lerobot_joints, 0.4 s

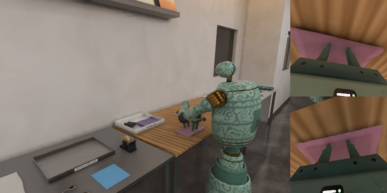R joints 56 16 -82 114 89 -126 137, 344 -11 33, 12 0 -99, 4 100 1, 48. L joints 58 2 -66 79 99 -129 -72, 437 -19 31, -12 1 -99, -5 -100 0, 48. Torso joints 322. Base. Camera -444 1450 706, 68 -70 -22, -71 -70 -1
{"right_j1.pos": 56.4, "right_j2.pos": 15.6, "right_j3.pos": -81.8, "right_j4.pos": 114.0, "right_j5.pos": 89.0, "right_j6.pos": -126.3, "right_j7.pos": 137.0, "right_grip.pos": 44, "left_j1.pos": 57.8, "left_j2.pos": 2.4, "left_j3.pos": -65.6, "left_j4.pos": 79.0, "left_j5.pos": 98.7, "left_j6.pos": -129.1, "left_j7.pos": -71.6, "left_grip.pos": 44, "t1.pos": 321.9, "forward.pos": 0.0, "left.pos": 0.0, "turn_left.pos": 0.0}

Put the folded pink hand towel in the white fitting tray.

{"right_j1.pos": 55.8, "right_j2.pos": 16.7, "right_j3.pos": -81.7, "right_j4.pos": 114.4, "right_j5.pos": 88.1, "right_j6.pos": -125.6, "right_j7.pos": 136.0, "right_grip.pos": 44, "left_j1.pos": 57.5, "left_j2.pos": 2.0, "left_j3.pos": -65.6, "left_j4.pos": 78.3, "left_j5.pos": 97.7, "left_j6.pos": -128.5, "left_j7.pos": -72.2, "left_grip.pos": 44, "t1.pos": 321.9, "forward.pos": -0.1, "left.pos": 0.0, "turn_left.pos": 0.0}
